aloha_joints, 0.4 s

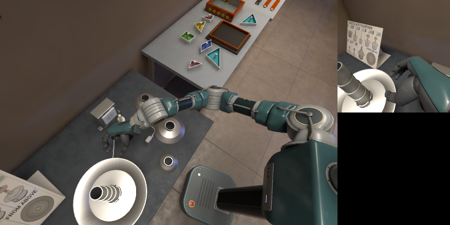R joints 52 24 -48 98 46 -64 65, 609 75 295, -2 63 -77, 100 4 0, 34, tips 15 22 124, 24 70 125, 6 72 126, -10 40 67, -22 39 60. Torso joints 718. Base. Camera 418 161 898, 9 -46 -88, -93 -35 8
[0.909, 0.420, -0.839, 1.715, 0.803, -1.112, 1.140, 0.36, 0.015, 0.022, 0.124, 0.024, 0.070, 0.125, 0.006, 0.072, 0.126, -0.010, 0.040, 0.067, -0.022, 0.039, 0.060, 0.718, 0.000, 0.000, 0.000]

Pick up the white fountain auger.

[0.965, 0.557, -0.856, 1.724, 0.838, -1.090, 0.873, 0.31, 0.015, 0.024, 0.124, 0.024, 0.070, 0.126, 0.006, 0.070, 0.126, -0.010, 0.040, 0.066, -0.021, 0.039, 0.059, 0.718, 0.000, 0.000, 0.000]
